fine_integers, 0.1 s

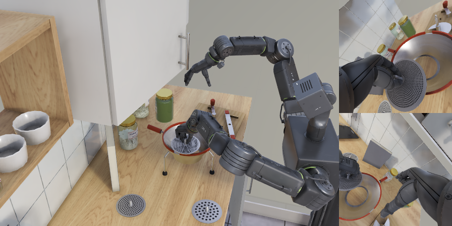R 502 -270 421, 0 0 -100, 100 0 0, 81, tips 13 -10 103, 18 89 104, 3 90 105, -11 90 102, -24 88 86. L 539 -119 223, 2 1 -100, -71 71 -1, 5, tips 13 -28 104, 20 -46 105, 5 -47 105, -9 -36 48, -18 -35 44. Base. Camera 458 1158 1268, 10 -81 -58, -99 -12 0
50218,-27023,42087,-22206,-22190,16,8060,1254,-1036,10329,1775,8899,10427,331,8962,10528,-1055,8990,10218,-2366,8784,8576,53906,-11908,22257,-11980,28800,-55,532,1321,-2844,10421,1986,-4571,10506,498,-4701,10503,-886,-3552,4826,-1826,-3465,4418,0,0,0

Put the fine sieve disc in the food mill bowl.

50195,-27001,42103,-22207,-22196,29,8060,1252,-1034,10330,1776,8898,10428,330,8961,10529,-1056,8989,10218,-2367,8783,8577,53344,-18050,22242,-11930,28672,-253,0,1387,-3519,10219,1909,-4268,10430,489,-4342,10336,-853,-3556,4853,-1781,-3424,4458,4,10,3
